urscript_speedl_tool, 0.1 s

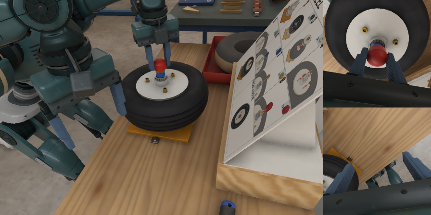R -145 273 287, 1 100 0, -74 1 -68, 97. L -38 322 566, 0 100 0, 93 0 36, 37. Base. Camera 529, -7 65 76, 100 10 0

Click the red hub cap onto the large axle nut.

speedl(in_tool([0.000, 0.000, 0.000, 0.00, 0.00, 0.00]), a=5) # right
rq_move(30) # right
speedl(in_tool([0.000, -0.001, 0.034, 0.00, 0.00, 0.00]), a=5) # left
rq_move(255) # left
set_base([0.000, 0.000, 0.00])
